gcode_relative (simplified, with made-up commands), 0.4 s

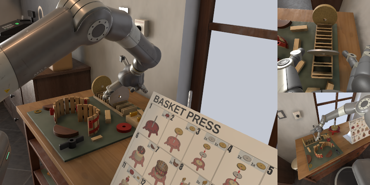R 549 529 886, -25 59 -77, 92 39 0, 126, tips 0 -75 176, 30 125 157, 0 73 178, -30 125 157. Base. Camera 345 -508 1316, 25 89 -38, 97 -26 3

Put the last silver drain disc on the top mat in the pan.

G91 G1 X-0.5 Y0.1 Z-13.3 A0.0 B0.0 C0.0 S126.0
